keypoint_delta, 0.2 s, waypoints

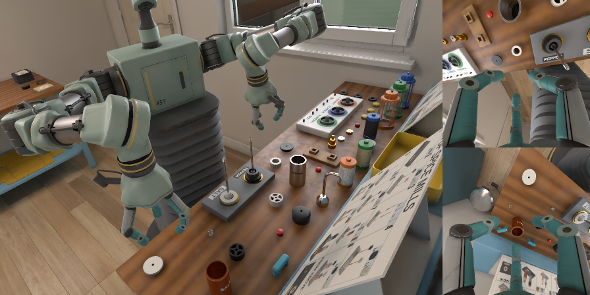R -174 445 396, 0 100 0, 66 0 75, 64, tips 0 -40 146, 34 20 147, -34 20 147. L 88 469 826, 13 97 23, -49 26 -83, 50, tips 0 33 147, 28 -16 147, -28 -17 147. Base. Camera 680, -6 56 82, 99 11 0

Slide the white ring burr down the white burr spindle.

R501500500495499496501501503t500500500i500500500m500500500 L523508512499502490476503510t500500500i500500499m500500500 B500501500
